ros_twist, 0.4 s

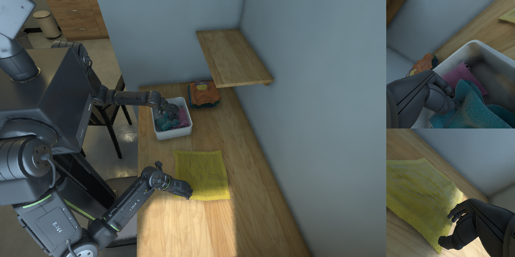R 417 -156 38, 0 0 -100, 99 -12 0, 40, tips 13 13 105, 18 66 105, 3 65 105, -10 66 102, -23 68 92. L 418 274 39, -1 0 -100, -95 -31 1, 4, tips 13 -26 105, 18 -44 106, 2 -42 105, -10 -39 103, -23 -39 91. Base. Camera 417 -461 864, 9 62 -78, 99 -13 2

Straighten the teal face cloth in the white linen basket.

right_twist: {linear: {x: 0.000, y: 0.000, z: 0.000}, angular: {x: 0.00, y: 0.00, z: 0.00}}
right_gripper: {position: 0.040}
right_thumb: {thumb_x: 0.000, thumb_y: 0.000, thumb_z: 0.000}
right_index: {index_x: 0.000, index_y: 0.000, index_z: 0.000}
right_middle: {middle_x: 0.000, middle_y: 0.000, middle_z: 0.000}
right_ring: {ring_x: 0.000, ring_y: 0.000, ring_z: 0.000}
right_little: {little_x: 0.000, little_y: 0.000, little_z: 0.000}
left_twist: {linear: {x: 0.005, y: 0.002, z: 0.047}, angular: {x: 0.00, y: 0.00, z: -0.11}}
left_gripper: {position: 0.000}
left_thumb: {thumb_x: 0.000, thumb_y: 0.000, thumb_z: 0.000}
left_index: {index_x: -0.001, index_y: 0.003, index_z: -0.001}
left_middle: {middle_x: 0.000, middle_y: 0.000, middle_z: 0.000}
left_ring: {ring_x: 0.000, ring_y: 0.000, ring_z: 0.000}
left_little: {little_x: 0.000, little_y: 0.000, little_z: 0.000}
cmd_vel: {linear: {x: 0.000, y: 0.000}, angular: {z: 0.000}}
